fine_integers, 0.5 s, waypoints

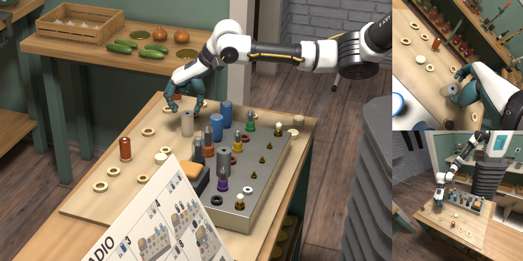R 481 -483 98, 0 1 -100, 99 -10 0, 42, tips 15 19 124, 24 76 125, 6 75 125, -10 40 66, -21 39 60. Base. Camera 483 873 882, -2 -85 -53, -100 2 0
48145,-48325,9801,-23307,-21022,-88,4169,1518,1857,12441,2396,7562,12536,597,7489,12508,-989,4022,6609,-2106,3933,5980,0,0,0

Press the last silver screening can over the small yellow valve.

47989,-48351,7098,-23344,-21034,96,3097,1518,2357,12441,2396,6969,12537,597,6989,12508,-994,4017,6577,-2165,3942,5936,3,6,-2
